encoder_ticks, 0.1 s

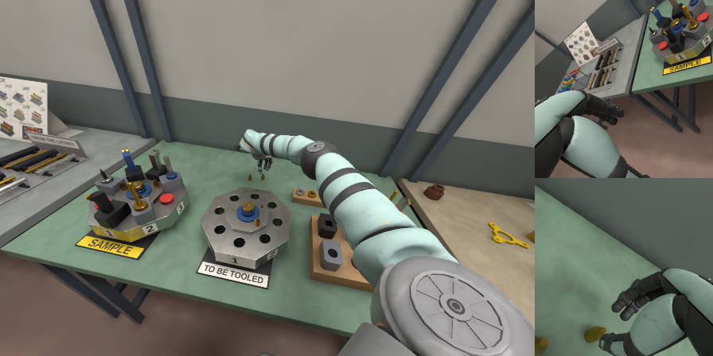R joints 89 50 -99 43 -131 84 -111, 665 -451 905, 0 0 -100, 30 -96 0, 25, tips 12 21 105, 20 57 105, 6 58 106. L joints 141 127 -77 141 153 -118 86, 270 329 1201, 0 0 -100, -100 0 0, 81, tips 13 10 103, 18 -89 104, 3 -90 105. Torso joints 230. Base. Head -36 31. Camera 141 -52 1368, 61 -50 -61, -58 -81 8
3065,2622,923,2541,559,3000,785,25,12,21,105,20,57,105,6,58,106,3658,3495,1169,3647,3786,703,3023,81,13,10,103,18,-89,104,3,-90,105,230,0,0,2048,1642,2402

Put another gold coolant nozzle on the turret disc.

3059,2617,924,2534,560,2994,787,25,13,21,105,20,57,105,5,59,105,3658,3494,1169,3647,3786,703,3023,81,13,10,103,18,-89,104,3,-90,105,230,0,0,2048,1642,2402
